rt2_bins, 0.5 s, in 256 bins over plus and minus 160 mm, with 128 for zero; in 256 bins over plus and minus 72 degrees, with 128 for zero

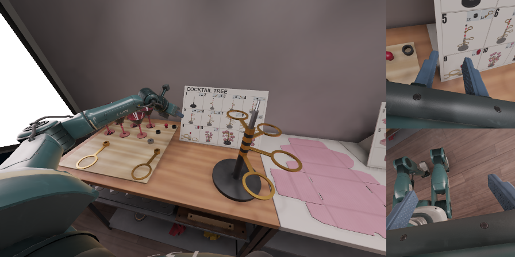R 215 -250 306, 0 0 -100, 0 -100 0, 110. L 620 364 172, 73 -16 -67, -21 -98 1, 38. Base. Head 25 34. Camera 109 38 494, 75 35 -56, 43 -90 0

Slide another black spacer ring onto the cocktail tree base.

0 128 128 128 128 128 128 0 172 189 71 128 128 162 167 128 128 128 128 128
